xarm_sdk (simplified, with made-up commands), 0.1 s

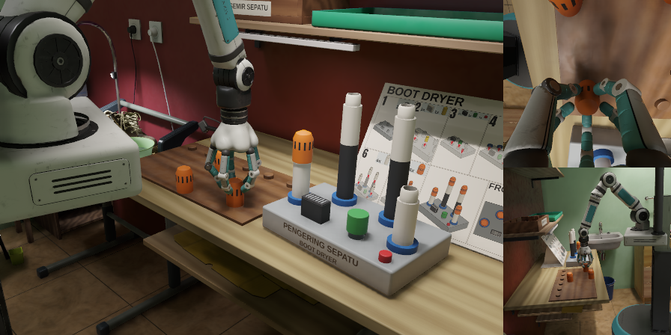R 460 181 821, 0 0 -100, 82 -57 0, 42, tips 0 -29 146, 28 -9 146, 18 24 146, -17 23 146, -29 -10 146. Base. Camera -1 -692 1254, 47 80 -37, 87 -50 1
arm.set_servo_cartesian([460.3, 181.0, 821.2, 179.8, 0.0, 55.4])
arm.set_gripper_position(226)
arm.move_thumb(0.0, -28.9, 146.4)
arm.move_index(28.2, -9.0, 146.3)
arm.move_middle(17.5, 23.8, 146.3)
arm.move_ring(-16.9, 23.0, 146.5)
arm.move_little(-28.7, -9.6, 146.3)
base.move(0.0, 0.0, 0.0)

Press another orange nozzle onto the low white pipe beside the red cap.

arm.set_gripper_position(184)
arm.move_thumb(0.0, -24.9, 146.4)
arm.move_index(24.2, -8.0, 146.3)
arm.move_middle(14.5, 20.8, 146.3)
arm.move_ring(-13.9, 19.0, 146.5)
arm.move_little(-24.7, -7.6, 146.3)
